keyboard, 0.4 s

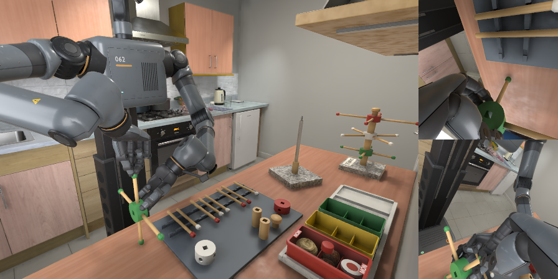R -197 234 498, 1 100 0, 23 0 97, 0, tips 16 39 123, 24 49 124, 6 46 121, -13 41 63. L -188 360 504, -49 29 -82, 48 -69 -54, 46, tips 16 -14 123, 26 -76 125, 6 -76 124, -14 -43 56. Base. Camera 474, 0 30 95, 100 0 0

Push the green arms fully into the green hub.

R> r20 thumb 0 2 0 middle 0 -1 0 L> x15 middle 0 0 -1
